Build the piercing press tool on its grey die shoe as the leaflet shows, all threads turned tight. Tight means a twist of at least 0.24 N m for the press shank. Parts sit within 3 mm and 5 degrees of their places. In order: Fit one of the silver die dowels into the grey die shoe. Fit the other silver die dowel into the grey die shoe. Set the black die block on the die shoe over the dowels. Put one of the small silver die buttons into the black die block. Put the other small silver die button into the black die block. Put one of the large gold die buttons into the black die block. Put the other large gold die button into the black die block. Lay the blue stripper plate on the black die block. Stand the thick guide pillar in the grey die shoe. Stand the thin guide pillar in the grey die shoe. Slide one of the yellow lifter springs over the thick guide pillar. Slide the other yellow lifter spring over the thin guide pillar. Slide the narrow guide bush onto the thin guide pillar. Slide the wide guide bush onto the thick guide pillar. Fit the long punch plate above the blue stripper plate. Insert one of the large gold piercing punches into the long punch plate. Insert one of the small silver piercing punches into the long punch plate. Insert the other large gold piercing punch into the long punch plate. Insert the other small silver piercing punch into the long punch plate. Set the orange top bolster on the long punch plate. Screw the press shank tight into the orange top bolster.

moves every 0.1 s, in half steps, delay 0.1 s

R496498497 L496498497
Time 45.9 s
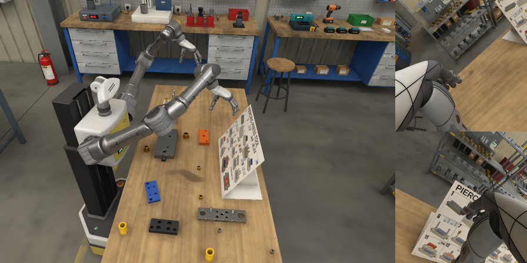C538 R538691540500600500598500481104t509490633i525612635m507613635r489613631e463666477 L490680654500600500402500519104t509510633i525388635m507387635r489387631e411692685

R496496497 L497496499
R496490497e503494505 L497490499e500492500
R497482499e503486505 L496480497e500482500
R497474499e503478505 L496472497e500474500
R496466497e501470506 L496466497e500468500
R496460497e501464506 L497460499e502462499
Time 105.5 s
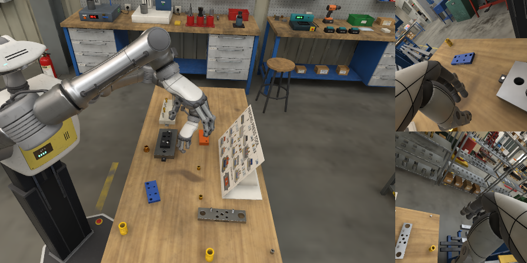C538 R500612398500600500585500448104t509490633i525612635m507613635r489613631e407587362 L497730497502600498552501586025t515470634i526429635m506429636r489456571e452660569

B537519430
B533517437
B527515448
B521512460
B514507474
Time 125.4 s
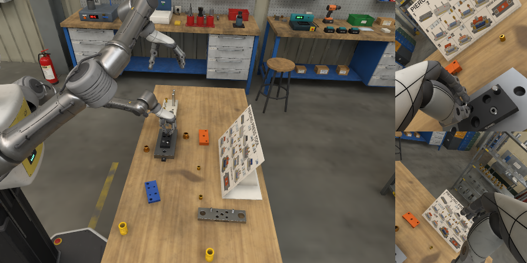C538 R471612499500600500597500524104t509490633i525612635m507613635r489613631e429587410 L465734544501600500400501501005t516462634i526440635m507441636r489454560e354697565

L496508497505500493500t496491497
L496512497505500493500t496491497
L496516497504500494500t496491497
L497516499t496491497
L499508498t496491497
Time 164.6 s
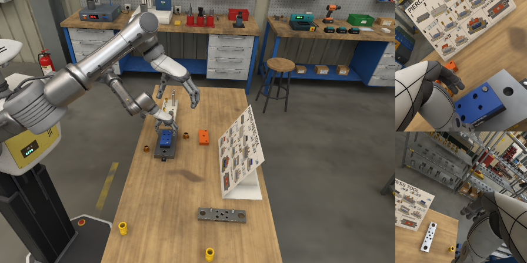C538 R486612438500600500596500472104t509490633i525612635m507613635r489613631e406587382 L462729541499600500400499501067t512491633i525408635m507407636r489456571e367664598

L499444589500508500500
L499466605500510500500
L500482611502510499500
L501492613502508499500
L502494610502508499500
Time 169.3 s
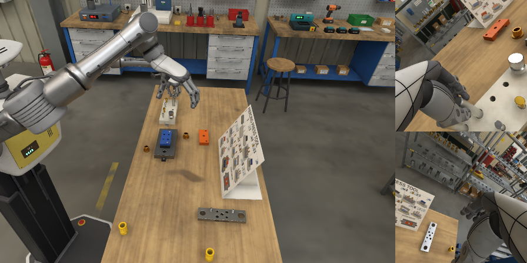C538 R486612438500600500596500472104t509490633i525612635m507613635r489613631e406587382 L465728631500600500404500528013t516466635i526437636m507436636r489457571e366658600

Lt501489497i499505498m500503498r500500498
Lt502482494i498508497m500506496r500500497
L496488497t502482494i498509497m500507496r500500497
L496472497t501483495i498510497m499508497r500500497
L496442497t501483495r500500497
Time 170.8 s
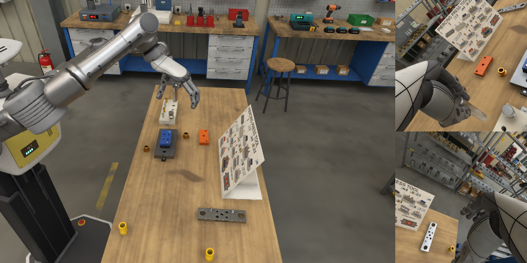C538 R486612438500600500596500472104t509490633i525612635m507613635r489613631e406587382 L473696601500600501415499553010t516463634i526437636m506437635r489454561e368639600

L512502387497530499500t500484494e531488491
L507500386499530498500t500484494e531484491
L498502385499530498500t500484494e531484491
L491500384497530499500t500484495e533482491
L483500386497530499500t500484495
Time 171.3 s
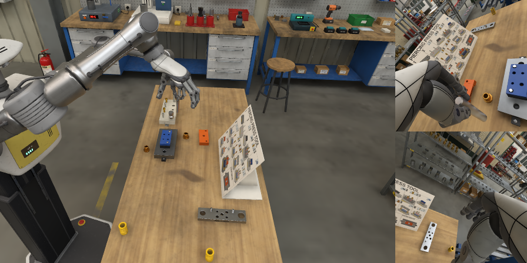C538 R486612438500600500596500472104t509490633i525612635m507613635r489613631e406587382 L476698571500600501433499574009t516463634i526438636m506437635r489454560e375634598

L476502387499530498500t500484495
L469502390497528499500t500484495e529488491
L465502390498528501500t500484495e531488490
L461504392498528501500t500484495e531494490
L462512394497528499500t500484495
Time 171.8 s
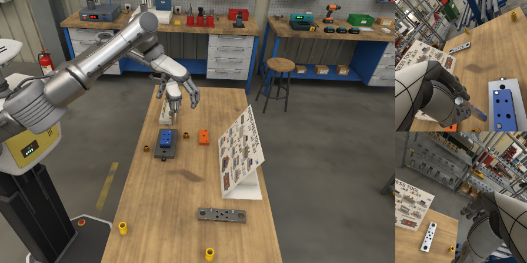C538 R486612438500600500596500472104t509490633i525612635m507613635r489613631e406587382 L470700542500600501455499589009t516463634i526438636m506437635r489454560e382630596

L462526398497528499500t500484494
L467546409497524499500t500484494
L474568428497518499500t500484494
L482570453497512499500t500484495
L489554477t499484495
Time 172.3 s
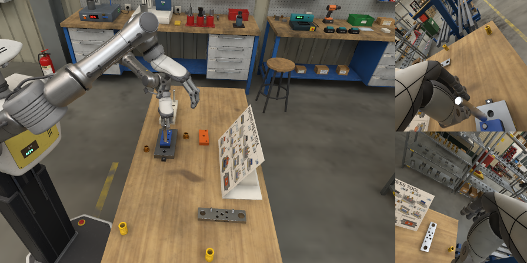C538 R486612438500600500596500472104t509490633i525612635m507613635r489613631e406587382 L462712519500600500474500597009t516463634i526438636m506437635r489454560e389647594

L493532490499502498500t499484495m501506497
Lt499484495
Lt499484495
L497496499t499484495
Lt499484494
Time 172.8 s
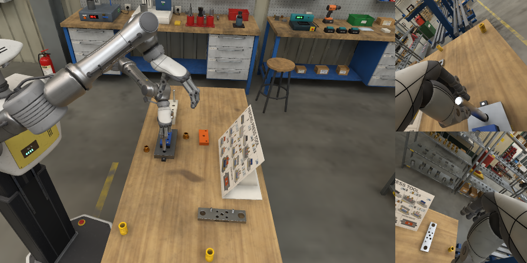C538 R486612438500600500596500472104t509490633i525612635m507613635r489613631e406587382 L461719517501600500476500597010t516463634i527438636m507437635r489454560e389651594

Lt499484494
Lt499484494
L497504499498500501500t499484495
L497512499497500499500t499484495
L497520499497500499500t499484495
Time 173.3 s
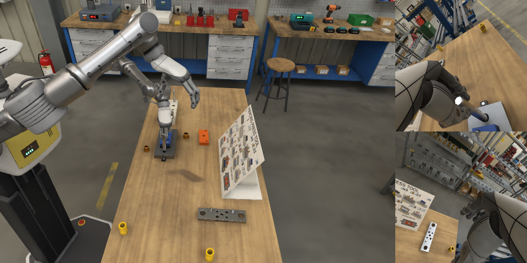C538 R486612438500600500596500472104t509490633i525612635m507613635r489613631e406587382 L462720517500600499476501597010t516463634i527438636m507437635r489454560e389652594

L497524499t499484495
L497524499t499484495
L496518497t499484495
L496508497t499484495
Lt499484495
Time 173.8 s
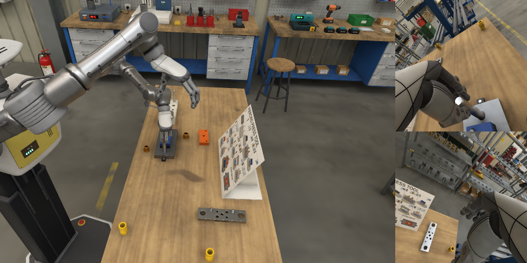C538 R486612438500600500596500472104t509490633i525612635m507613635r489613631e406587382 L462726517500600498476502597010t516463634i527438636m507437635r489454560e389657594

Lt499484495
Lt499484495
L497498499t499488496i498508497m500505498
Lt500496499i499503499m500502499
Lt500501500i500499500m500499500
hold
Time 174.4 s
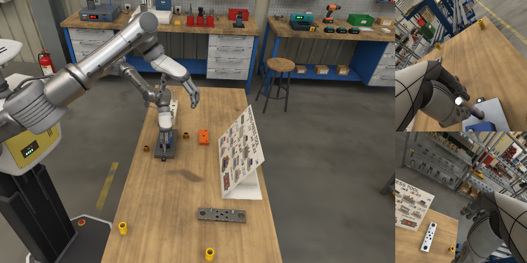C538 R486612438500600500596500472104t509490633i525612635m507613635r489613631e406587382 L462727517501600498476502597013t516465634i527436636m507436635r489454560e389657593

Li500499500m500499500
Lt500501500i500499500m500499500
Lt500502500i500497500m500497500
Lt499507499i500492499m500493499r500501503
Lt499508500i499490500m500492500r500502506
Lt499505500i499493499r500503507
L497496499t500501501r500501506
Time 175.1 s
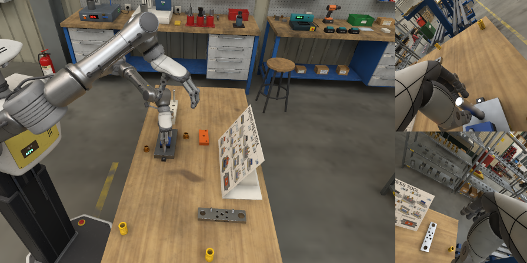C538 R486612438500600500596500472104t509490633i525612635m507613635r489613631e406587382 L462727517501600498476502597026t515471634i527429636m507429635r489455563e389657593

L497486499t500499500r500500505
L497472499
L497450499i500501501r500500502
L496430497
L495422498
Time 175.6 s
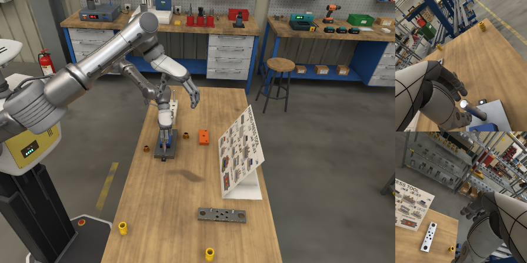C538 R486612438500600500596500472104t509490633i525612635m507613635r489613631e406587382 L462719518501600498476502597030t515472634i526426636m507427635r489456571e389650594

L496424500
L497442499
L497462499
L497482499
hold
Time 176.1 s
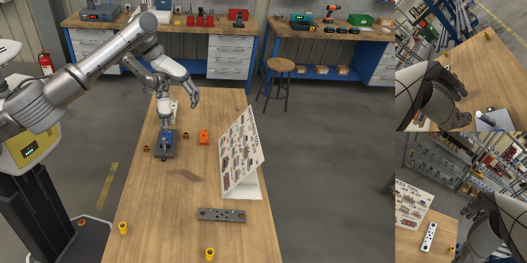C538 R486612438500600500596500472104t509490633i525612635m507613635r489613631e406587382 L462704517501600498476502597029t515472634i526427636m507427635r489456571e388641595

hold
B501501503
B503505513
B505510527
B508514541
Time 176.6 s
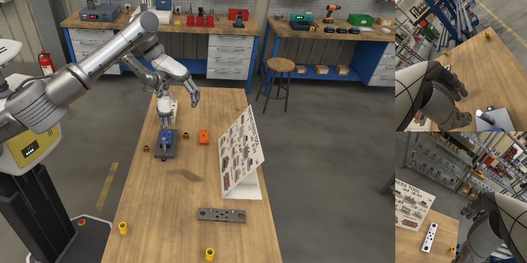C538 R487612442500600500597500474104t509490633i525612635m507613635r489613631e410587387 L461704521501600499473502596029t515472634i526427636m507427635r489456571e384641599

L499500507 B510519554
B512523564
B512525570
B513526573
B513526574
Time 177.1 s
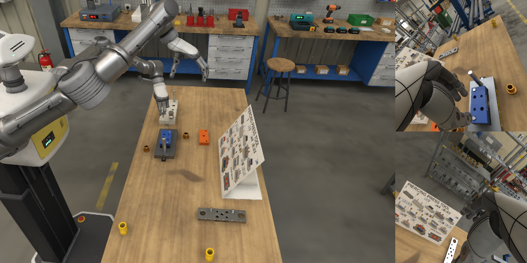C538 R494612491500600500600500496104t509490633i525612635m507613635r489613631e432587421 L451705562501600498453502588029t515472634i526427636m507427635r489456571e357641620

B513525571
B512523565
B510520556
B508516545
B506511532
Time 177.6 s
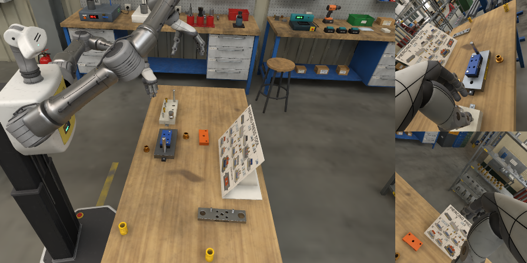C538 R489612541500600499598500520104t509490633i525612635m507613635r489613631e444587456 L430705600501600498433502574029t515472634i526427636m507427635r489456571e327641634

B503505517
hold
hold
hold
hold
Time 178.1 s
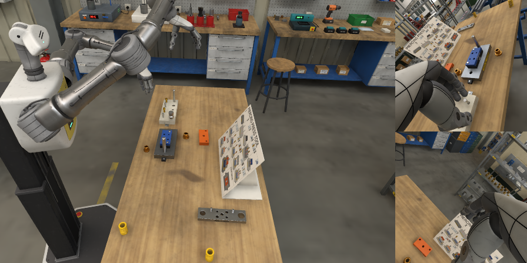C538 R487612549500600500597500524104t509490633i525612635m507613635r489613631e446587460 L425704605502600499430502572029t515472634i526427636m507427635r489456571e323641635

hold
hold
hold
hold
hold
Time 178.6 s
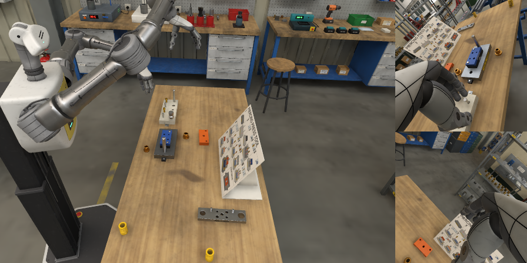C538 R486612550500600500597500524104t509490633i525612635m507613635r489613631e445587461 L425704606502600499430502572029t515472634i526427636m507427635r489456571e323641635

hold
L510502511500498500500i500501499
L526508525500494500500t500499500m500501500
L548516544500490500500i500501500
L565520562500488500500
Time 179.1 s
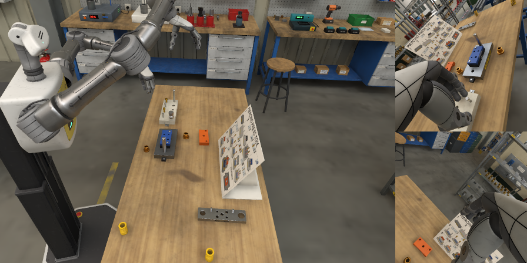C538 R486612550500600500597500524104t509490633i525612635m507613635r489613631e445587461 L429706610501600499428502570028t515472634i526428635m507427635r489456571e327648636

L576524570503486501500
L580524573503486501500
L580524573503484501500
L578524574504484498500
L575524573504484498500
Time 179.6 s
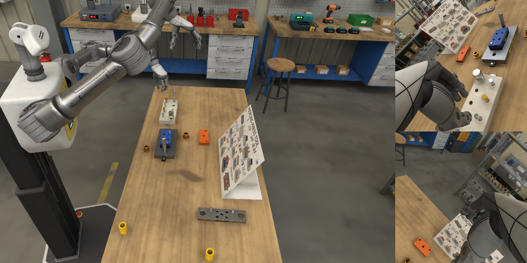C538 R487612550500600500597500524104t509490633i525612635m507613635r489613631e445587461 L448712627500600498421501561027t515471634i526428636m507427635r489456571e343661635

L571522568504486498500
L557516553504488500500
L536510534
L516502515504496498500
L502498504
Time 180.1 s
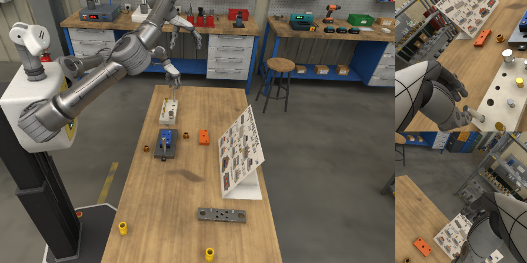C538 R487612550500600500597500524104t509490633i525612635m507613635r489613631e445587460 L465718643499600499415500552027t515471634i526428636m507427635r489456571e362668631

hold
hold
hold
hold
hold
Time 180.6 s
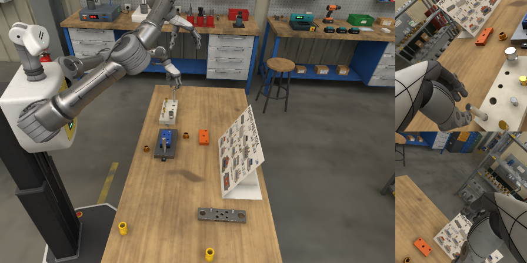C538 R486612550500600500597500524104t509490633i525612635m507613635r489613631e445587461 L465718644500600500414500552027t515471634i526428636m507427635r489456571e362668631

L499496498
hold
hold
hold
L496508497
L496518495
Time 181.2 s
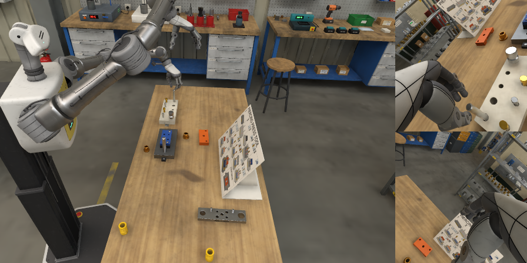C538 R487612550500600500597500524104t509490633i525612635m507613635r489613631e445587461 L465718644500600500414500552027t515471634i526428636m507427635r489456571e362668631

L497530495
L498536496
L498532496
L498520496
L498508496
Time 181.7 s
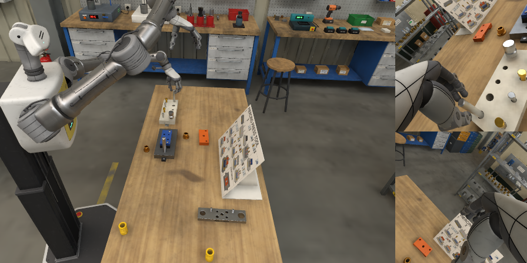C538 R487612550500600500597500524104t509490633i525612635m507613635r489613631e445587461 L465727644500600500414500552027t515471634i526428636m507427635r489456571e363672630

hold
hold
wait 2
L496498497
hold
hold
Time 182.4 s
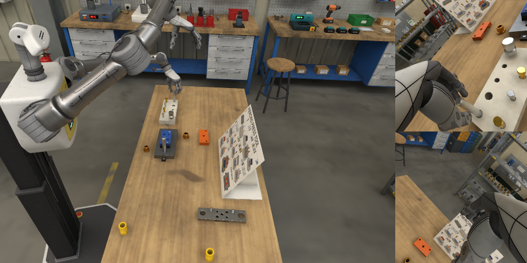C538 R487612550500600500597500524104t509490633i525612635m507613635r489613631e445587461 L465728644500600500414500552027t515471634i526428636m507427635r489456571e362673630

L498496496
hold
L498496496
Lt500497500i500504500m500504500
Lt501496500i500506500m500505500
Lt501496500i500506500m500505500
Lt501496500i500506500m500505500
Lt501496500i500506500m500505500
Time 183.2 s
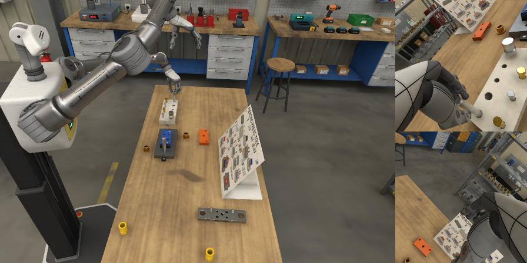C538 R487612550500600500597500524104t509490633i525612635m507613635r489613631e445587461 L465728644500600500414500552016t516467634i526435636m507433635r489456571e362673630

Lt501496500i500506500m500505500
Lt501496500i500507499m500505500
Lt500501500i500502499m500503500
Lt500494498i499503498m499503498
Lt501486496i498505498m499505497r500500497
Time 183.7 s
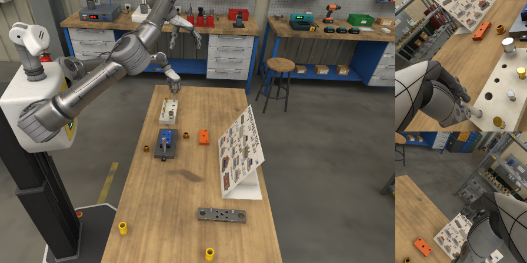C538 R487612549500600500597500524104t509490633i525612635m507613635r489613631e445587461 L465728644500600500414500552009t516465634i526441635m507438636r489456571e362672630

Lt502481493i498507497m499507496
Lt501483494i498508497r500500497
L498488496t501484495i498509497m500507497r500500497
L498472496t501485495i498510497r500500497
L498444496t501485495r500500497
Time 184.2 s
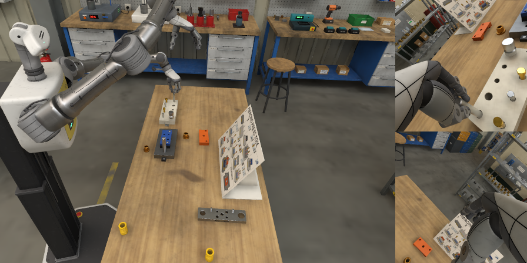C538 R487612550500600500597500524104t509490633i525612635m507613635r489613631e445587461 L465726644500600500414500552007t516462634i526440636m507439635r489456566e362672630

L497414495t501484495r500499497e503460510
L495396485t501484495r500499497e500450513
L495394467t501484495r500499497e499454512
L496412442t501484495e495468507
L498436417t501484495r500499498e494478505
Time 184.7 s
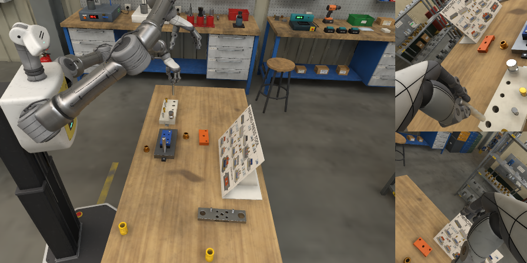C538 R486612550500600500597500524104t509490633i525612635m507613635r489613631e445587460 L465702637500600501414500552006t516462634i526441636m507439635r489455561e359660634

L495466398t501484495
L494490392t501484494r500499499
L495506389t500485494
L494514387t500485494
L494516387t500485495
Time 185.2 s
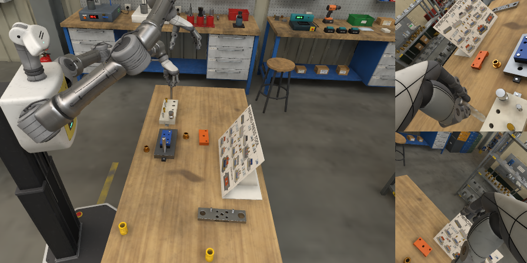C538 R487612550500600500597500524104t509490633i525612635m507613635r489613631e445587461 L464700609500600501414500551006t516462634i526441636m507439635r489454560e357661634

L495514389t500485495
L494514387t500485495
L494514387t500484495
L495518389t500484495
L495524389t500484495
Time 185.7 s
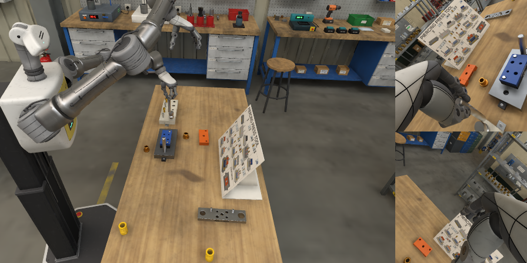C538 R487612549500600500597500524104t509490633i525612635m507613635r489613631e445587461 L463705583500600500414500551006t516462634i526441636m507439635r489454560e361667632

L495534398t500484495
L495546407t500484495
L496550431t500484495
L497544461t500484494
L498530486t500484494
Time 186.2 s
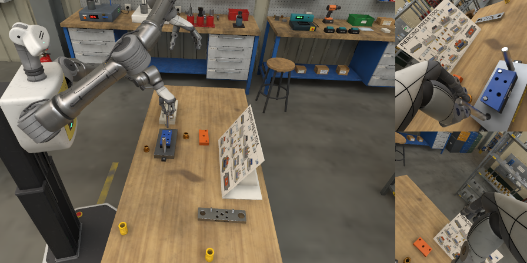C538 R487612549500600500597500524104t509490633i525612635m507613635r489613631e445587461 L462717560500600500414500551006t516462634i526441636m507439635r489454560e370683623

Lt500484494
L496500497t500485495
Lt500485495
Lt500485495
L498498496497500499500t500485495
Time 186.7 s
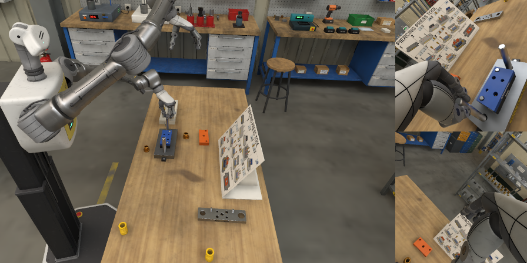C538 R487612550500600500597500524104t509490633i525612635m507613635r489613631e445587461 L462719560500600500414500552006t516462634i526441636m507439635r489454560e370684623

L499504498495500498500t500485495
L499512498495500498500t500485495
L499520498496500497500t499485495
L498526496t499485495
L496528497t499485495
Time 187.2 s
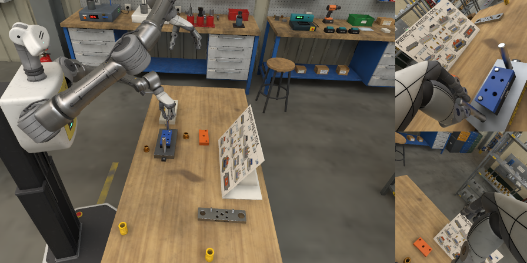C538 R486612550500600500597500524104t509490633i525612635m507613635r489613631e445587461 L462724560501600496414503552006t516462634i526441636m507439635r489454560e367687622

L498520496t499485495
Lt499485495
Lt499485495
Lt499485495
Lt499485495
L497498499t499492497i499505498m500504498
Lt500499500i500501500m500501500
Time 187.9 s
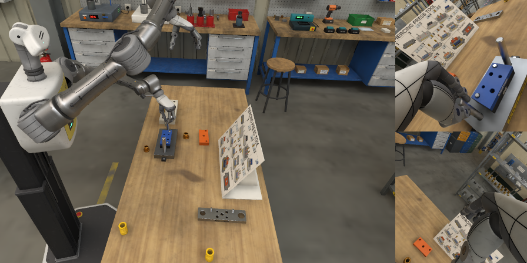C538 R487612550500600500597500524104t509490633i525612635m507613635r489613631e445587461 L462727560502600496414503552007t516463634i526441636m507439635r489454560e366689622

Lt500501500i500499500m500499500
hold
Lt500500499i500499500m500499500
Lt500501500i500499500m500499500
L498498496t499504500i500495500m500494500r500500501
Lt499508500i499487499m500490499r500502505
Li499489499m500492499r500501506
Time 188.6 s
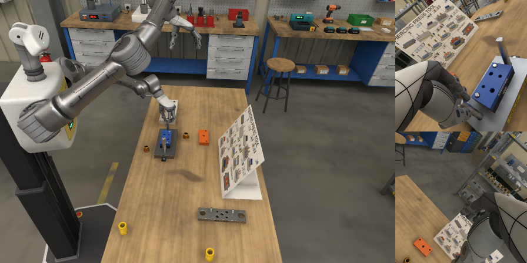C538 R487612550500600500597500524104t509490633i525612635m507613635r489613631e445587461 L462727560502600496414503552016t516467634i527436636m507433635r489454561e366689622

Lt499503500i499494500m500496500r500501506
L499492498r500501506
L498482496t500499500
L498462496r500501503
L498438496
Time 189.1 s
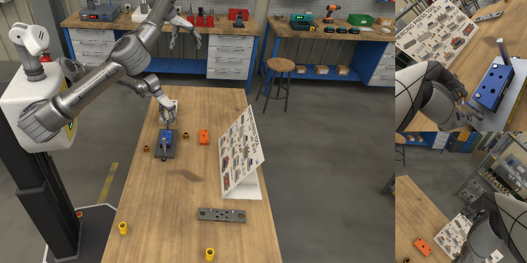C538 R487612550500600500597500524104t509490633i525612635m507613635r489613631e445587461 L462725560502600496414503552028t515472634i526428636m507427635r489456570e367688622

L499424498r500500501
L497420499
L498430496
L498452496
L498474496
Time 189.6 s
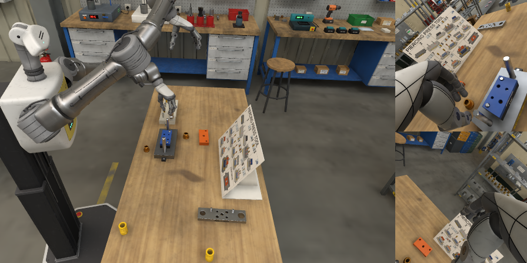C538 R487612549500600500597500524104t509490633i525612635m507613635r489613631e445587461 L462706560502600497414504552027t515471634i525428636m507427635r489456571e371677626

L499488498
hold
hold
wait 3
L498500496
hold
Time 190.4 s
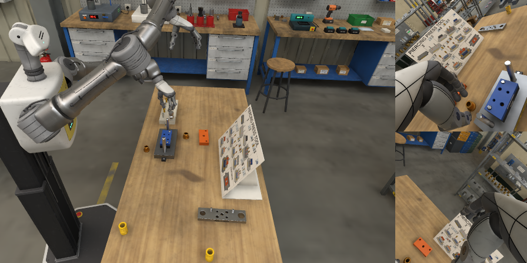C538 R487612550500600500597500524104t509490633i525612635m507613635r489613631e445587461 L462704560502600496414503552027t515471634i525428636m507427635r489456571e371676626

hold
hold
B500499497
B499498490
L498498496 B497495479
B496492467
